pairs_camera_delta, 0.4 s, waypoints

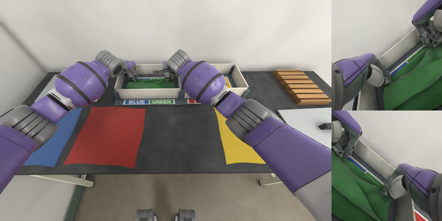R 7 -168 664, -2 44 90, -17 -88 43, 0, tips 17 38 124, 21 51 126, 3 45 124, -13 47 121. L -164 -166 662, 2 45 89, -13 89 -44, 0, tips 16 -43 123, 22 -52 126, 7 -49 124, -12 -47 122. Base. Head 0 54. Camera 468, 0 -58 -81

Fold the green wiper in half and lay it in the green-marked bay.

R: position x=+0 y=-2 z=+1 rotation rx=+0.1 ry=+0.0 rz=+0.1 thumb thumb_x=+3 thumb_y=+35 thumb_z=-18 index index_x=-3 index_y=-26 index_z=-13 middle middle_x=+3 middle_y=-8 middle_z=-5 | L: position x=+0 y=-2 z=+0 rotation rx=+0.5 ry=-0.1 rz=+0.1 thumb thumb_x=+3 thumb_y=-32 thumb_z=-18 index index_x=-3 index_y=+24 index_z=-12 middle middle_x=-1 middle_y=+9 middle_z=-5 ring ring_x=+0 ring_y=+0 ring_z=+0 | base forward=+0 left=+0 turn_left=+0.0
